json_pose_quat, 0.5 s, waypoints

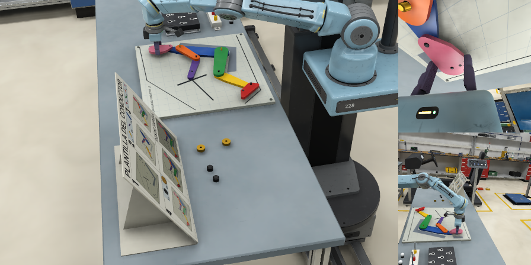R -266 -618 37, 1 1 -100, 98 -21 1, 53. Base. Camera 1469 -710 1061, -76 10 -64, 17 98 -5
{"arm": {"position": [-0.266, -0.618, 0.037], "rotation": [0.000, -0.777, -0.630, -0.005], "gripper": 0.053}, "base": [0.000, 0.000, 0.000]}

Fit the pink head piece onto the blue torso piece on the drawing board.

{"arm": {"position": [-0.265, -0.618, 0.034], "rotation": [0.001, -0.777, -0.630, -0.003], "gripper": 0.068}}
